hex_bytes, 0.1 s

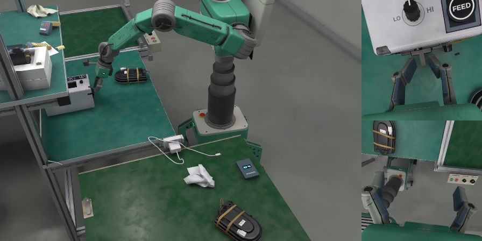R -297 720 1805, 0 100 0, -19 0 98, 116. L -430 989 1395, -40 91 -13, -30 0 95, 24. Base. Camera 1070, -1 65 76, 100 1 0

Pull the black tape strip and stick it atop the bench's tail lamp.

800800800800800800000800800800800800800EE5800800800
